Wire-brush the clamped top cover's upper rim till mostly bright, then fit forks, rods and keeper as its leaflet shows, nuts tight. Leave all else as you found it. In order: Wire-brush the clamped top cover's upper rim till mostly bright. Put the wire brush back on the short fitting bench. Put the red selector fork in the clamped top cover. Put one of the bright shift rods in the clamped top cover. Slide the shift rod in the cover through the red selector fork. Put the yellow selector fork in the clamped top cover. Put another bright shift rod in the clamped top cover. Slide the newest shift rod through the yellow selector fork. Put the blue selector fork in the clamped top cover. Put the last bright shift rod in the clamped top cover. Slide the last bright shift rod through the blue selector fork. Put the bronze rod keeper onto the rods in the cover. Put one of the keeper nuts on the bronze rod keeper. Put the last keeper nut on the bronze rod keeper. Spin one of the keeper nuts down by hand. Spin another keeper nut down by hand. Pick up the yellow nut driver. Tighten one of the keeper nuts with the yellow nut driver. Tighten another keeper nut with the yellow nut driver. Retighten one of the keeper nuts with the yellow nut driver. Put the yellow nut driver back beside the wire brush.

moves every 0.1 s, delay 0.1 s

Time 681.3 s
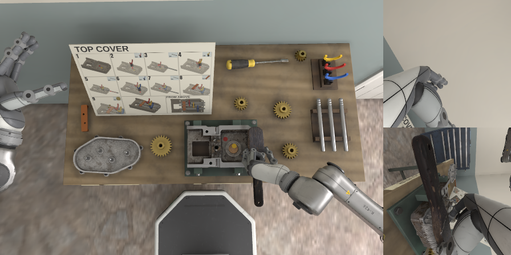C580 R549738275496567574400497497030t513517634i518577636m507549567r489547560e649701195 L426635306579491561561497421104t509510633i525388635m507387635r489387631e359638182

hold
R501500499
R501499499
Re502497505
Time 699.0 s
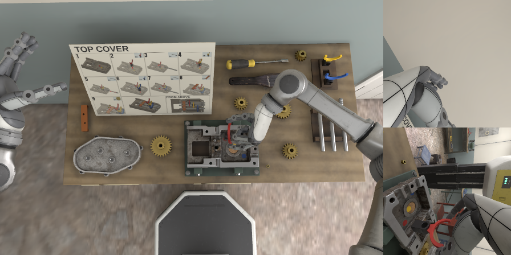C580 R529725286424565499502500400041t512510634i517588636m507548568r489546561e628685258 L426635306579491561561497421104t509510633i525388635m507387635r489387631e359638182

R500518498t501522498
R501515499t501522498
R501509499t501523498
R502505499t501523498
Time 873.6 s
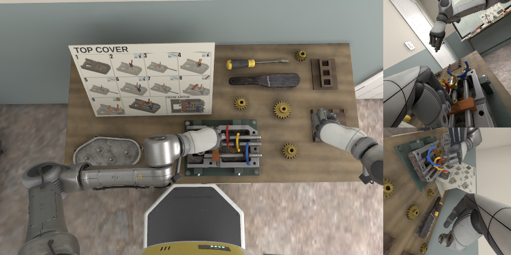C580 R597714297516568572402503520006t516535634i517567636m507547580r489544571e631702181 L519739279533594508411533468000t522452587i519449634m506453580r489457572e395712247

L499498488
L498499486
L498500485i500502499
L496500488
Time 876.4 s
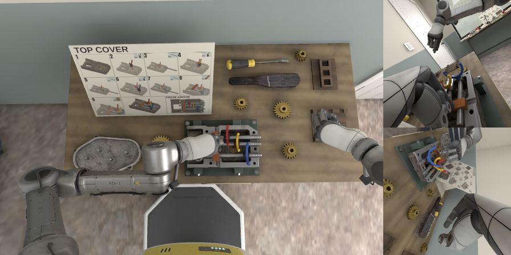C580 R597714297516568572402502520006t516535634i517567636m507547580r489544571e631702181 L516739276533594508411533469000t522453587i520458631m506453580r489457572e393711245

L508500506i499493502
L509499497
L505499491i500498501
L500499488
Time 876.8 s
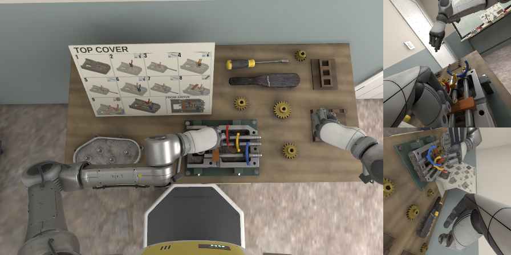C580 R597714297516568572402503520006t516535634i517567636m507547580r489544571e631702181 L519740279533594508411533468000t522453587i519451634m506453580r489457572e395711248

L498499488
L498499486
L499500485i500503499
L496500487
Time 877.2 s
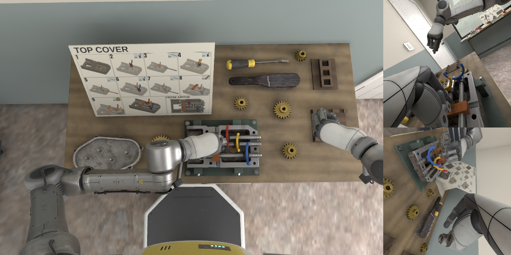C580 R597714297516568572402503520006t516535634i517567636m507547580r489544571e631702181 L519739275533594508411534468000t522452587i518445636m506453580r489457572e396713244

L491499494i500503499
L491500501i500499500
L494500506
L498499509
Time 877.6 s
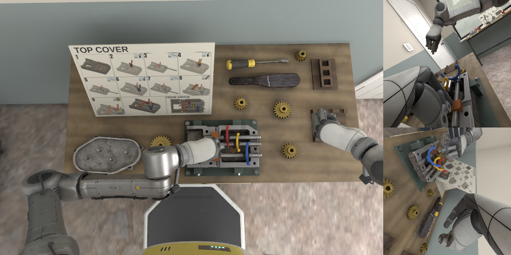C580 R596714297516568572402503520006t516535634i517567636m507547580r489544571e631702181 L517740272533594508411534468000t522452587i519450634m506453580r489457572e393713242

L499499512i499498501
L499499515i499493502
L500500516i498492503
L503500511
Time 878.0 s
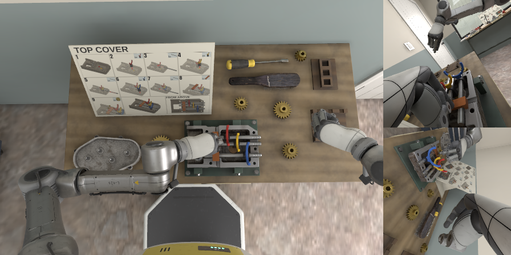C580 R596714297516568572402503520006t516535634i517567636m507547580r489544571e631702181 L516740276533594508411533468000t522453587i520457631m506453580r489457572e393711245

L508499504i498490504
L508498497i500499500
L504499492i500502500
L500499489
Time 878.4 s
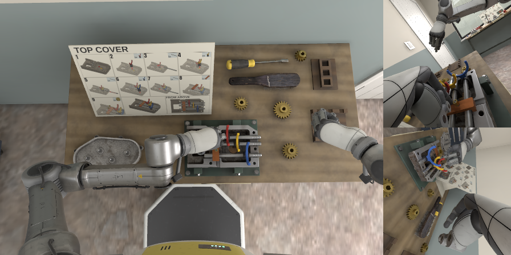C580 R597714297516568572402502520006t516535634i517567636m507547580r489544571e631702181 L519740279533594508411533468000t522452587i518447635m506453580r489457572e395711247

L498499488
L499499486i500499500
L499500485i500501500
L496499488i500503499
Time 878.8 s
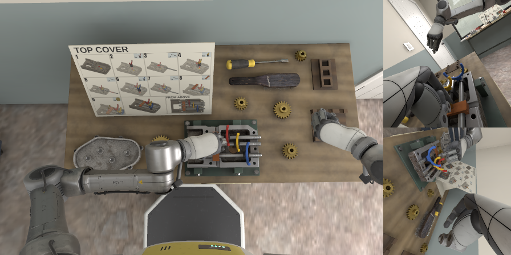C580 R597714297516568572402503520006t516535634i517567636m507547580r489544571e631702181 L519740275533594508411534468000t522452587i518444636m506453580r489457572e396713244

L492499494i501506498
L491500501i501503499
L494500506i500502500
L498499509i500499500
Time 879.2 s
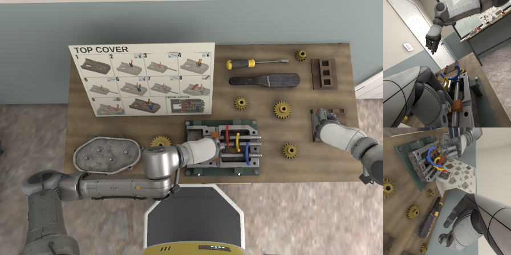C580 R597714297516568572402503520006t516535634i517567636m507547580r489544571e631702181 L517740272533594508411534468000t522452587i519449634m506453580r489457572e394714242

L499499512i500501500
L498499516i499498501
L498499519i498492503
L502499514
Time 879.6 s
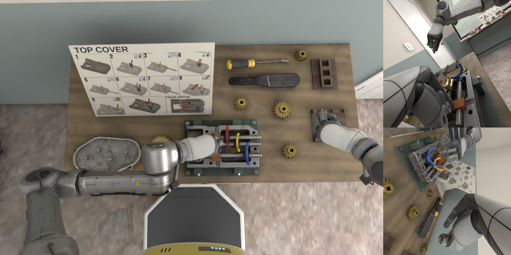C580 R597714297516568572402502520006t516535634i517567636m507547580r489544571e631702181 L516740275533594508411533469000t522453587i520457631m506453580r489457572e393712244

L508499506i498490504
L509499497i500498501
L505499491i500501500
L500499488
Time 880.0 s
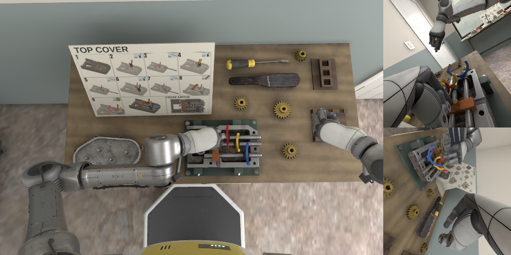C580 R597714298516568572402503520006t516535634i517567636m507547580r489544571e631702181 L519740279533594508411533468000t522452587i518447635m506453580r489457572e395711247

L498499488
L498500487
L499500485
L496499487i501504499
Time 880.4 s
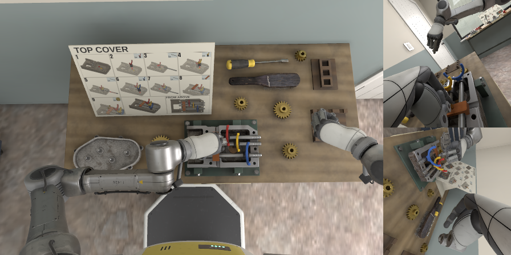C580 R597714297516568572402503520006t516535634i517567636m507547580r489544571e631702181 L519740275533594508411534468000t522452587i518445636m506453580r489457572e396714244

L491499493i501504499
L490500501i499500500
L494500507i500499500
L498500510
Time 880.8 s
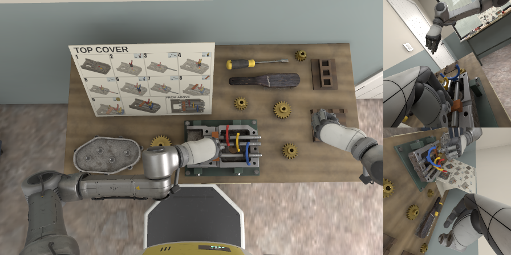C580 R596714297516568572402503520006t516535634i517567636m507547580r489544571e631702181 L517740272533594508411534468000t522452587i519450634m506453580r489457572e393714241

L499499512
L499499514i499494502
L500499515i498492503
L501500513i498490504
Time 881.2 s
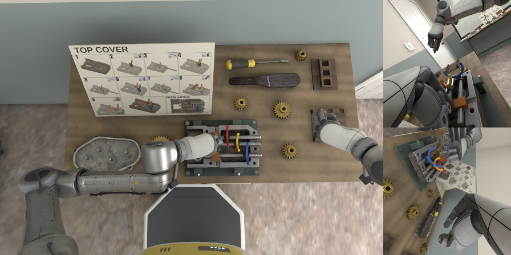C580 R596714297516568572402503520006t516535634i517567636m507547580r489544571e631702181 L516739275533594508411533468000t522454587i520455632m506453580r489457572e393712244

Li498491503
Li500498500
Li500501500
hold
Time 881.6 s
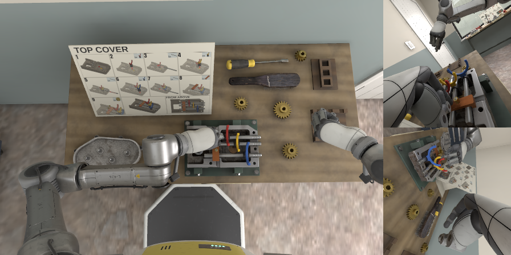C580 R597714297516568572402502520006t516535634i517567636m507547580r489544571e631702181 L517740279533594508411533468000t522452587i518448635m506453580r489457572e393710247

hold
hold
hold
L499500499
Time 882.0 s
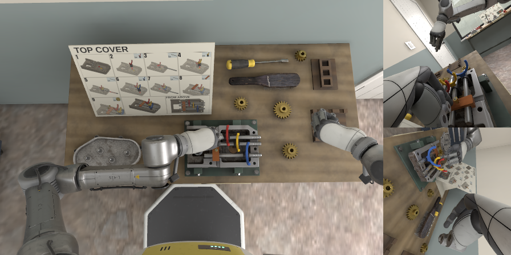C580 R597714297516568572402503520006t516535634i517567636m507547580r489544571e631702181 L517740279533594508411534468000t522452587i519449634m506453580r489457572e393711246

hold
hold
hold
L504500499
L507499498
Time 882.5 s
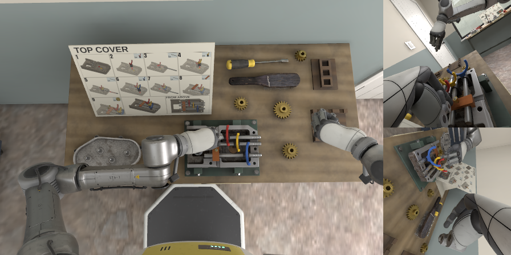C580 R597714297516568572402503520006t516535634i517567636m507547580r489544571e631702181 L516740279533594508411533468000t522452587i519449634m506453580r489457572e393711246

L506499495
L502499491
L500499488
L499499487
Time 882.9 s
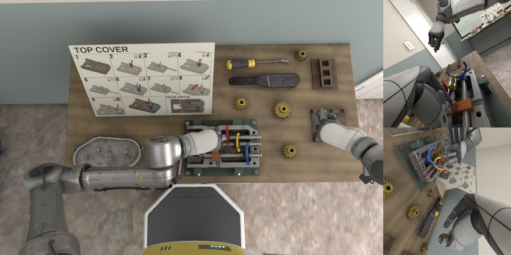C580 R597714297516568572402502520006t516535634i517567636m507547580r489544571e631702181 L519740278533594508411533468000t522452587i519449634m506453580r489457572e395712246

L499500485
L498500485i501503499
L494500490
L490500497i500503499
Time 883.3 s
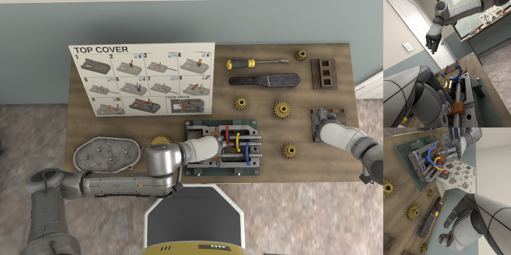C580 R597714297516568572402502520006t516535634i517567636m507547580r489544571e631702181 L519740273533594508411534468000t522452587i518447635m506453580r489457572e396715242

L492499504i500501500
L496499508
L499499511
L499499514i499497501
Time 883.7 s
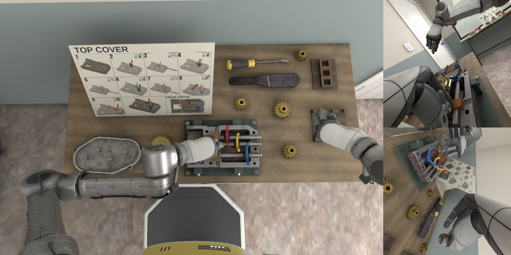C580 R597714297516568572402503520006t516535634i517567636m507547580r489544571e631702181 L517740273533594507411534469000t522452587i519451634m506453580r489457572e393713242

L498500516i499494502
L500500514i499494502
L505499509i498489504
L509499501i499496501
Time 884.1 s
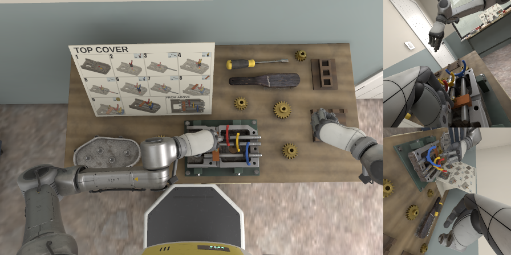C580 R596714298516568572402503520006t516535634i517567636m507547580r489544571e631702181 L516740278533594508411533468000t522453587i519452633m506453580r489457572e393711246

L507498494i499498501
L502499490i500498501
L499499488i500498501
L498499487
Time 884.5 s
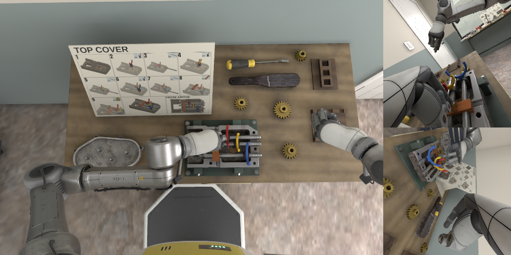C580 R597714297516568572402502520006t516535634i517567636m507547580r489544571e631702181 L519740278533594508411533468000t522452587i518448635m506453580r489457572e396712246

L499500486i500503499
L498500486i500504499
L494499490i500505499
L490499496i501504499
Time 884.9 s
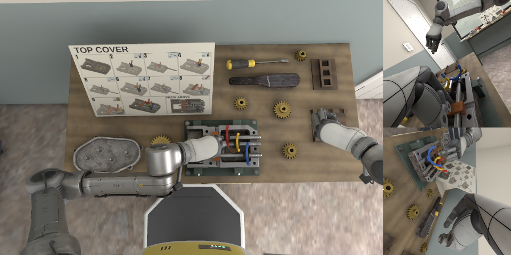C580 R597714297516568572402502520006t516535634i517567636m507547580r489544571e631702181 L519740273533594508411534468000t522452587i518446635m506453580r489457572e395715242

L492500504i500501500
L496500508
L499499511
L499499514e499492513
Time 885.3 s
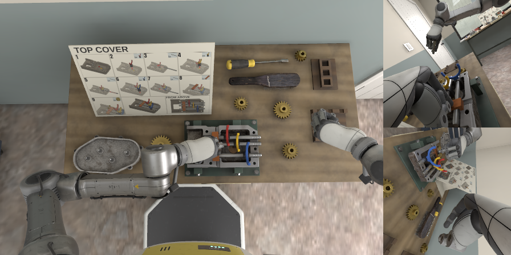C580 R597714297516568572402503520006t516535634i517567636m507547580r489544571e631702181 L517740273533594507411534469000t522452587i519451633m506453580r489457572e393713242

L500500515i499496501
L501500514
L506500509i499493503
L509499501
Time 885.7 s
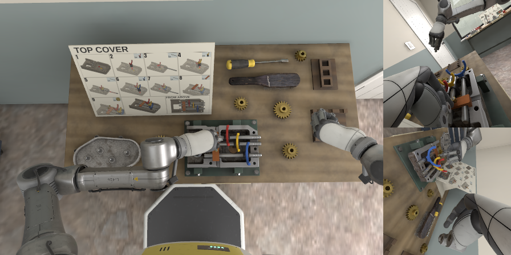C580 R596714297516568572402503520006t516535634i517567636m507547580r489544571e631702181 L516740278533594508411533468000t522453587i519453633m506453580r489457572e393710246

L506499494
L502499490i499498501
L499499488
L498499487
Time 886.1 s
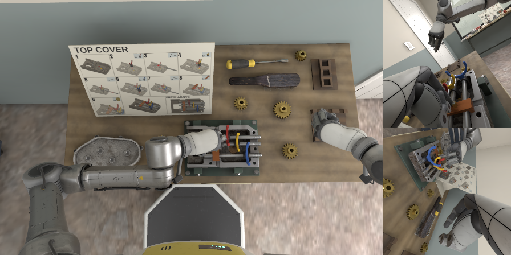C580 R597714297516568572402502520006t516535634i517567636m507547580r489544571e631702181 L519740278533594508411533468000t522453587i519450634m506453580r489457572e395712246

L499500486
L498500486i500503499
L494499490
L490499496i500503499
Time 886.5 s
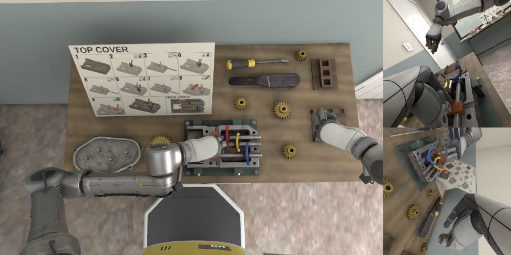C580 R597714297516568572402502520006t516535634i517567636m507547580r489544571e631702181 L519740273533594508411534468000t522452587i518446635m506453580r489457572e395714243

L492500503i500502500
L496500508
L499499511
L499499514
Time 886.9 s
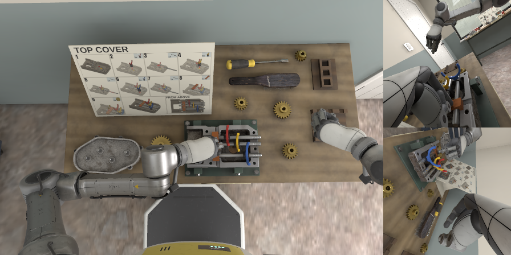C580 R597714297516568572402503520006t516535634i517567636m507547580r489544571e631702181 L517740273533594507411534469000t522452587i519451634m506453580r489457572e393713242

L499499516i499497501
L501500514i499495502
L506500508i499493503
L509499501
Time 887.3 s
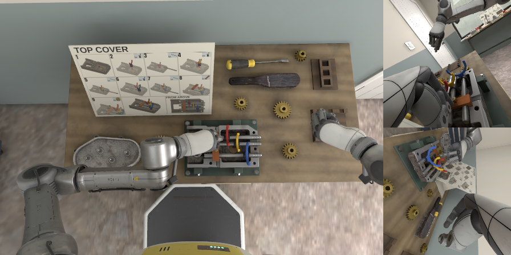C580 R596714297516568572402503520006t516535634i517567636m507547580r489544571e631702181 L516740278533594508411533469000t522453587i519453633m506453580r489457572e393710246

L506499494i500498501
L502499490
L499499488
L499499487
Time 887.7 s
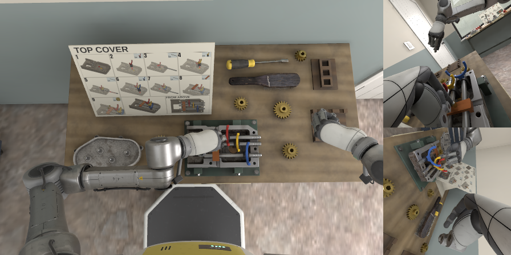C580 R597714297516568572402502520006t516535634i517567636m507547580r489544571e631702181 L519740278533594508411533468000t522452587i519448635m506453580r489457572e395712246

L499500486i500503499
L498500486
L494499491
L490499497i500503499
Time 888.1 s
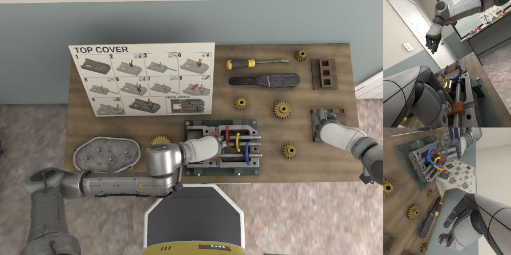C580 R597714297516568572402502520006t516535634i517567636m507547580r489544571e631702181 L519740273533594508411534468000t522452587i518447635m506453580r489457572e395714242

L492500504i500501500
L496500508
L499499511
L499499514
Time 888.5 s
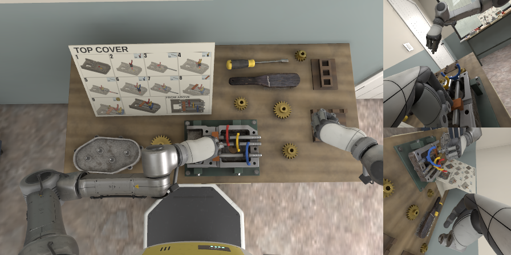C580 R596714297516568572402503520006t516535634i517567636m507547580r489544571e631702181 L517740272533594507411534469000t522452587i519450634m506453580r489457572e393713242

L499500516i499493502
L500500514i498491503
L506500508i498489504
L509499501i499497501
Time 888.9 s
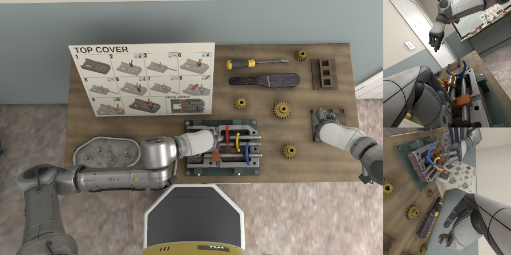C580 R596714297516568572402503520006t516535634i517567636m507547580r489544571e631702181 L516740278533594508411533468000t522453587i519452633m506453580r489457572e393711246

L507498494
L502499490i500501500
L499499488
L498499488
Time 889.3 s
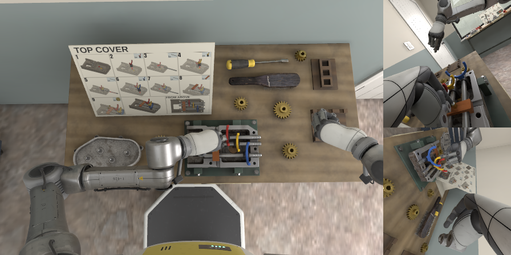C580 R597714297516568572402502520006t516535634i517567636m507547580r489544571e631702181 L519740277533594508411533468000t522452587i518447635m506453580r489457572e396712246

L499500486
L498500486i501505499
L493500490i501505498
L490500496
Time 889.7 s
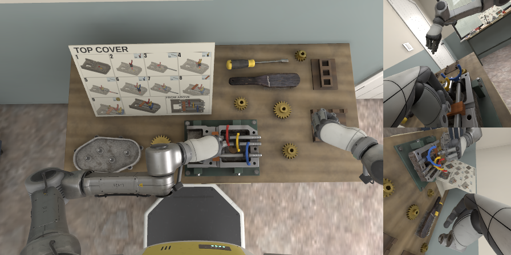C580 R597714297516568572402502520006t516535634i517567636m507547580r489544571e631702181 L519740273533594508411534468000t522452587i518447635m506453580r489457572e396714242

L492499503i500499500
L496499508i500501500
L499499511
L500500512
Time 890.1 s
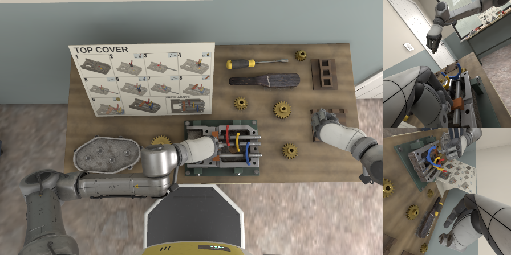C580 R596714297516568572402503520006t516535634i517567636m507547580r489544571e631702181 L516740273533594508411534468000t522452587i519452633m506453580r489457572e393713242

L500500512i499495502
L500500512i499494503
L500500509i498492503
Li499493502
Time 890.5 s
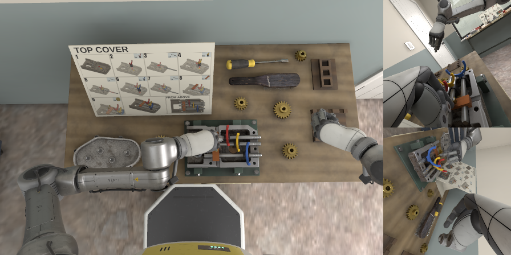C580 R596714297516568572402503520006t516535634i517567636m507547580r489544571e631702181 L516740278533594508411533468000t522453587i519453633m506453580r489457572e393711246

Li500497501
Li500498501
hold
hold
